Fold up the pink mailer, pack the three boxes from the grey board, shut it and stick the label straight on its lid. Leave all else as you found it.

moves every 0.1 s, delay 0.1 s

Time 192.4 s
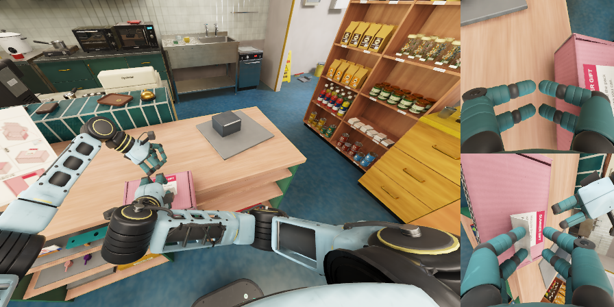C545 R447602313476562575481421559022t519477631i519515631m481515630r481477631e524606286 L437611345555582515525501403002t519509609i519491609m481490609r481510609e400578261 E480545

L491501458
L498503463
Rt500494500i500507500m500507500r500493500 L502506472
Rt500494500i500514500m500514500 L504507481
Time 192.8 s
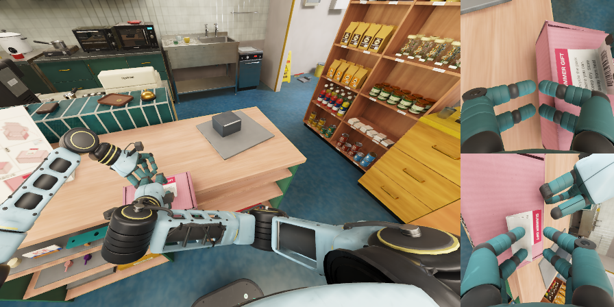C545 R447602313476562575481421559025t519475631i519516631m481516631r481478630e525606286 L433612331555582515525501403002t519509609i519491609m481490609r481510609e391582247 E480545

L503507489
Rt500497500i500510500m500510500r500495500 L502506495
R501501501m500505500 L501504500
R500502503r500497500 L500501504
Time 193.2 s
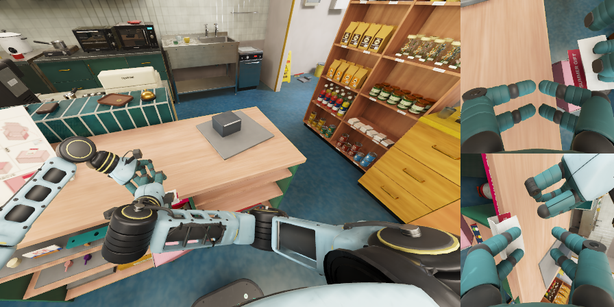C545 R447602313476562575481421559043t519470631i519529631m481529631r481470631e524606286 L434614327555582515525501403002t519509609i519491609m481490609r481510609e390583245 E480545

R500503505r500497500 L500500507
R499503506r500498501 L499499509
R499503507 L499499510
R500503506 L498499509
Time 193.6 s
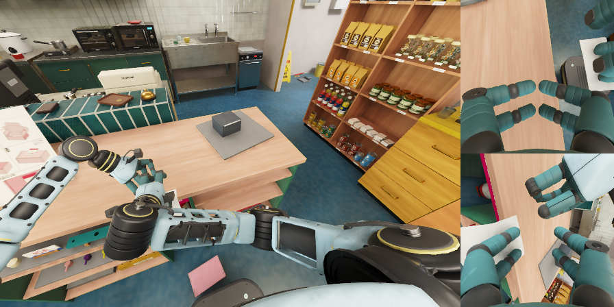C545 R447603315476562575481421559046t519469631i519531631m481531631r481467631e525606286 L433614329556582514525500403002t519509609i519491609m481490609r481510609e391583247 E480545

R500502504r500501500 L499499507
R501501502r500501500
hold
Rr500502500
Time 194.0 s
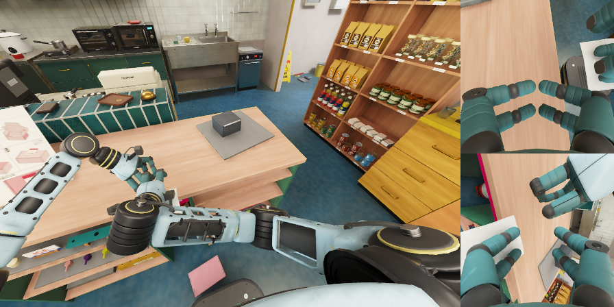C545 R446604316476562575481421559046t519469631i519531631m481531631r481467631e525606287 L433614332556582514525500403002t519509609i519491609m481490609r481510609e392582249 E480545

hold
hold
hold
Rr500501500
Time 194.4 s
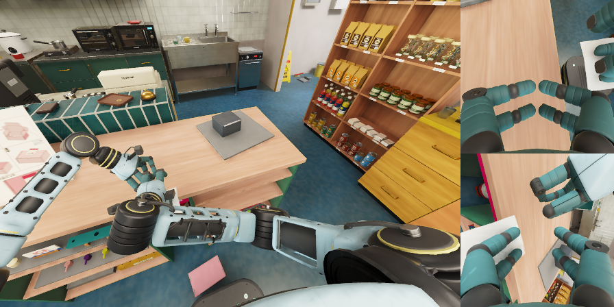C545 R446604316476562575481421559046t519469631i519531631m481531631r481468631e525607287 L432614332556582514525500403002t519509609i519491609m481490609r481510609e392582249 E480545

hold
hold
hold
L485495493504498502500
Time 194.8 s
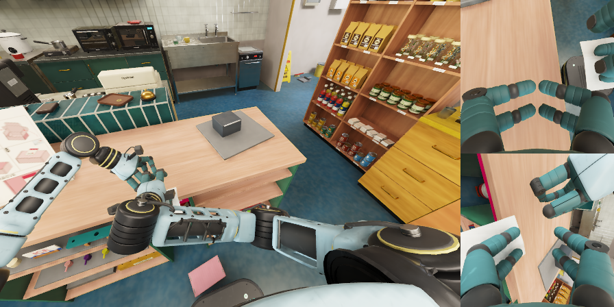C545 R446604316476562575481421559046t519469631i519531631m481531631r481469631e525607287 L432614332556582514525500403002t519509609i519491609m481490609r481510609e392582249 E480545

L469490486508496505500
L455486481511494506500
Rr500500499 L450484479512493507500
L449484478513493507500
